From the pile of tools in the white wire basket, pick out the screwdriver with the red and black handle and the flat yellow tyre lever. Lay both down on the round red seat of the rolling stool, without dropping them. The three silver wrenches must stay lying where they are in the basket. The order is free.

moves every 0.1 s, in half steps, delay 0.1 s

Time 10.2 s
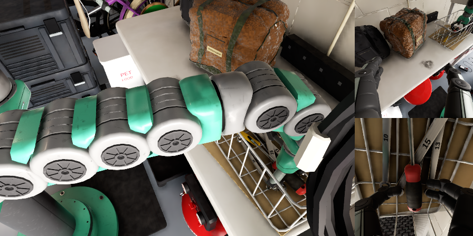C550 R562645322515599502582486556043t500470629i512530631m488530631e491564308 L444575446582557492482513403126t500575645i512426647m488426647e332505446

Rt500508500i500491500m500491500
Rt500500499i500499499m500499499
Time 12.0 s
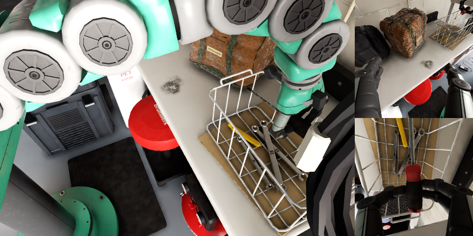C550 R556599331528596506580474554025t500479629i512520631m488522630e476528311 L444575446582557492482513403126t500575645i512426647m488426647e332505446

R492482509
R497494503
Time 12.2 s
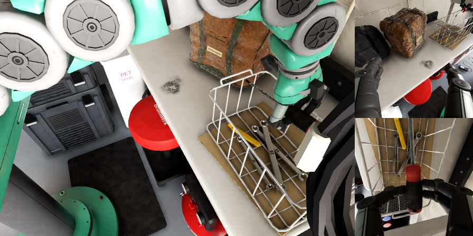C550 R554595333529596506580473554025t500479629i512520631m488522630e474524312 L444575446582557492482513403126t500575645i512426647m488426647e332505446

hold
hold
R481500509503502499500
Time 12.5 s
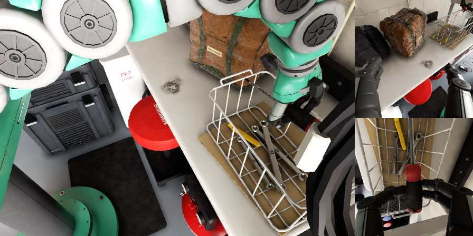C550 R554595333529596506580473554025t500479629i512520631m488522630e473524313 L444575446582557492482513403126t500575645i512426647m488426647e332505446

R458500521503502497500
R434502532506504496500
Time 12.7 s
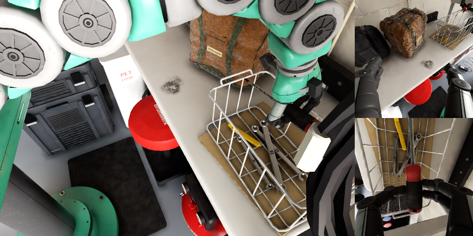C550 R553595333529595506580472553025t500479629i512520631m488522630e472522313 L444575446582557492482513403126t500575645i512426647m488426647e332505446

R420506537506506496500
R407508543506508496500
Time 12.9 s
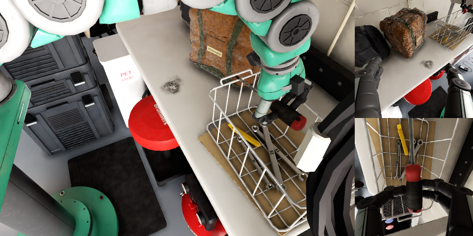C550 R546596337531595508580470551025t500479629i512520631m488522630e465516315 L444575446582557492482513403126t500575645i512426647m488426647e332505446

R400508550508508497500
R394512552508508497500
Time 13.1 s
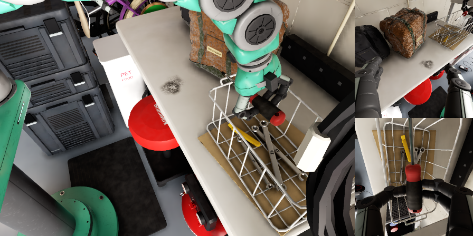C550 R537597341533594509581467548025t500479629i512520631m488522630e456511319 L444575446582557492482513403126t500575645i512426647m488426647e332505446

R391518555510508498500e408472547
R388522558509508500500e409478548
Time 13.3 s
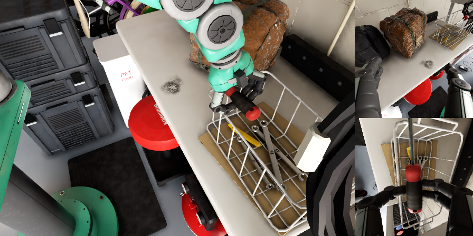C550 R525598347535593511582464545025t500479629i512520631m488522630e446506323 L444575446582557492482513403126t500575645i512426647m488426647e332505446

R388528556508508501500e417486545
R389534559507508503500
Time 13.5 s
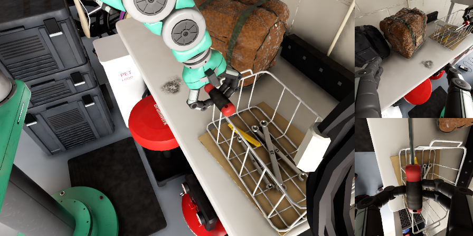C550 R513600353536592513583462541025t500479629i512520631m488522630e436504328 L444575446582557492482513403126t500575645i512426647m488426647e332505446

R393542556507508505500
R396552557508508508500
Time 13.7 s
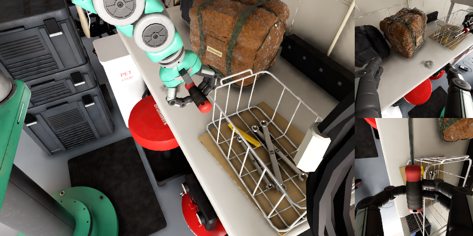C550 R502604359537592515584460537025t500479629i512520631m488522630e427503333 L444575446582557492482513403126t500575645i512426647m488426647e332505446

R403558558508508508500
R405568557505508509500i500491495
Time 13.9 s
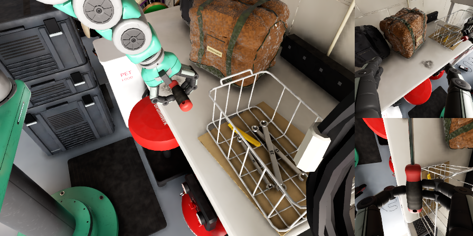C550 R490609365536592516586461533025t500479629i512520631m488522630e420504338 L444575446582557492482513403126t500575645i512426647m488426647e332505446

R413572560504508506500
R416580557503508508500
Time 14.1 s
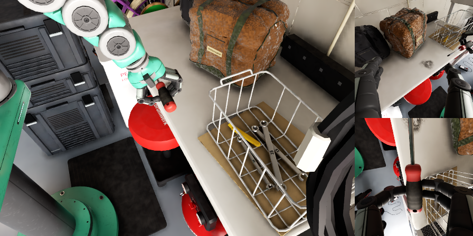C550 R480616371534593517588462530025t500479629i512520631m488522630e416507343 L444575446582557492482513403126t500575645i512426647m488426647e332505446

R422582558501508507500
R427588558501508507500
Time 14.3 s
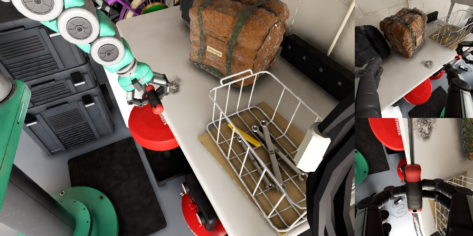C550 R471625378532593517589464527025t500479629i512520630m488522630e412511350 L444575446582557492482513403126t500575645i512426647m488426647e332505446

R433592558499510506500
R440596559498510506500
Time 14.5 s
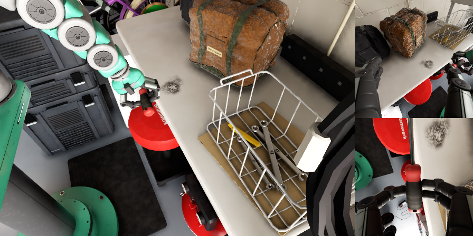C550 R463635384531594515591466524025t500479629i512520630m488522630e409517358 L444575446582557492482513403126t500575645i512426647m488426647e332505446

R442600558498508506500
R448600558498508504500
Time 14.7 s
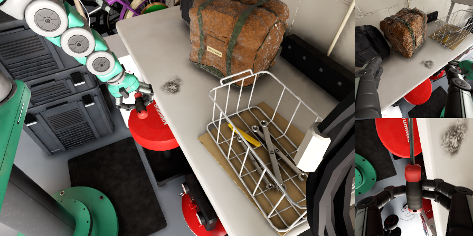C550 R457645390529595513593468521025t500479629i512520630m488522630e405526367 L444575446582557492482513403126t500575645i512426647m488426647e332505446

R455602559497510503500
R465600561497508503500
